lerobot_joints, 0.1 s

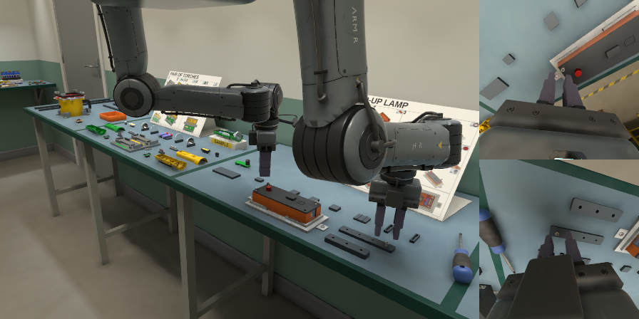R joints -7 10 8 92 -72 -79 -139, 339 -282 844, 0 0 -100, -40 92 0, 26. L joints 1 6 -48 95 66 -95 116, 333 70 889, 0 0 -100, -72 -70 0, 19. Torso joints 608. Base. Camera -362 -514 1245, 67 66 -34, 70 -71 0
{"right_j1.pos": -7.2, "right_j2.pos": 9.9, "right_j3.pos": 8.1, "right_j4.pos": 92.2, "right_j5.pos": -72.1, "right_j6.pos": -78.5, "right_j7.pos": -138.7, "right_grip.pos": 28, "left_j1.pos": 1.2, "left_j2.pos": 5.5, "left_j3.pos": -47.9, "left_j4.pos": 95.4, "left_j5.pos": 66.3, "left_j6.pos": -95.0, "left_j7.pos": 116.0, "left_grip.pos": 20, "t1.pos": 608.0, "forward.pos": 0.0, "left.pos": 0.0, "turn_left.pos": 0.0}

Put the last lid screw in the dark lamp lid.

{"right_j1.pos": -6.6, "right_j2.pos": 13.2, "right_j3.pos": 5.1, "right_j4.pos": 91.2, "right_j5.pos": -73.4, "right_j6.pos": -75.5, "right_j7.pos": -145.0, "right_grip.pos": 28, "left_j1.pos": 1.8, "left_j2.pos": 3.6, "left_j3.pos": -48.3, "left_j4.pos": 93.1, "left_j5.pos": 69.1, "left_j6.pos": -94.2, "left_j7.pos": 134.5, "left_grip.pos": 20, "t1.pos": 607.6, "forward.pos": 0.0, "left.pos": 0.0, "turn_left.pos": 0.0}
